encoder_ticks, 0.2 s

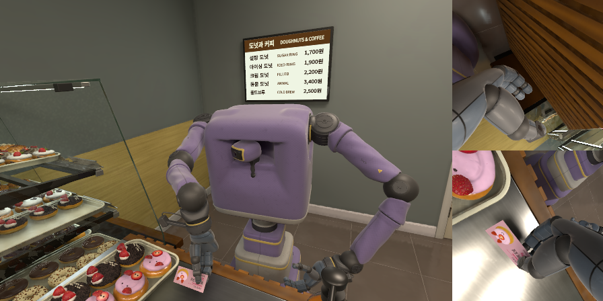R joints 80 -4 -66 44 67 -84 -144, 636 -1 950, 66 23 -72, -74 3 -67, 0, tips 17 32 105, 26 44 107, 7 44 107. L joints 52 53 -116 88 -139 -40 4, 373 187 775, 34 -87 36, -12 34 93, 53, tips 17 -6 105, 26 -75 106, 7 -75 106. Torso joints 353. Camera 1048 269 1422, -88 -38 -29, -38 92 -6
2962,2006,1292,2546,2813,1097,406,0,17,32,105,26,44,107,7,44,107,2644,2653,731,3049,469,1593,2097,53,17,-6,105,26,-75,106,7,-75,106,353

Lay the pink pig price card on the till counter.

2970,2010,1251,2542,2849,1119,409,0,19,41,102,26,38,104,7,40,104,2643,2652,731,3048,470,1593,2097,53,17,-6,106,26,-74,106,7,-75,106,353
